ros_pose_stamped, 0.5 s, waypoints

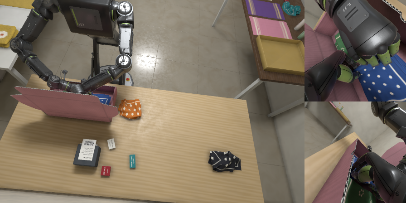R 446 11 26, 11 39 -91, -8 92 39, 0, tips 15 41 124, 22 57 126, 4 55 127, -13 49 122, -28 51 109. L 548 17 27, 11 41 -90, -7 91 41, 0, tips 15 -34 125, 20 -50 125, 4 -49 125, -13 -47 122, -27 -49 110. Base. Camera 939 385 1082, -43 5 -90, -8 99 10
right_pose: {position: {x: 0.4456, y: 0.0115, z: 0.0257}, orientation: {x: -0.029, y: 0.977, z: 0.200, w: 0.061}}
right_gripper: {position: 0.0000}
right_thumb: {thumb_x: 0.0145, thumb_y: 0.0412, thumb_z: 0.1239}
right_index: {index_x: 0.0218, index_y: 0.0571, index_z: 0.1255}
right_middle: {middle_x: 0.0040, middle_y: 0.0545, middle_z: 0.1269}
right_ring: {ring_x: -0.0129, ring_y: 0.0493, ring_z: 0.1218}
right_little: {little_x: -0.0275, little_y: 0.0507, little_z: 0.1089}
left_pose: {position: {x: 0.5485, y: 0.0172, z: 0.0269}, orientation: {x: -0.025, y: 0.975, z: 0.210, w: 0.060}}
left_gripper: {position: 0.0005}
left_thumb: {thumb_x: 0.0155, thumb_y: -0.0340, thumb_z: 0.1246}
left_index: {index_x: 0.0202, index_y: -0.0502, index_z: 0.1254}
left_middle: {middle_x: 0.0045, middle_y: -0.0488, middle_z: 0.1254}
left_ring: {ring_x: -0.0127, ring_y: -0.0472, ring_z: 0.1221}
left_little: {little_x: -0.0272, little_y: -0.0493, little_z: 0.1096}
base: {forward: 0.0000, left: 0.0000, turn_left: 0.000}

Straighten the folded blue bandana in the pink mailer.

right_pose: {position: {x: 0.4454, y: 0.0037, z: 0.0257}, orientation: {x: -0.029, y: 0.978, z: 0.200, w: 0.061}}
right_thumb: {thumb_x: 0.0171, thumb_y: 0.0594, thumb_z: 0.1163}
right_index: {index_x: 0.0202, index_y: 0.0473, index_z: 0.1221}
right_middle: {middle_x: 0.0049, middle_y: 0.0455, middle_z: 0.1230}
right_ring: {ring_x: -0.0128, ring_y: 0.0487, ring_z: 0.1216}
left_pose: {position: {x: 0.5483, y: 0.0096, z: 0.0268}, orientation: {x: -0.025, y: 0.976, z: 0.210, w: 0.060}}
left_gripper: {position: 0.0000}
left_thumb: {thumb_x: 0.0171, thumb_y: -0.0561, thumb_z: 0.1167}
left_index: {index_x: 0.0196, index_y: -0.0369, index_z: 0.1196}
left_middle: {middle_x: 0.0048, middle_y: -0.0428, middle_z: 0.1224}
left_little: {little_x: -0.0279, little_y: -0.0495, little_z: 0.1095}
base: {forward: 0.0000, left: 0.0001, turn_left: 0.000}
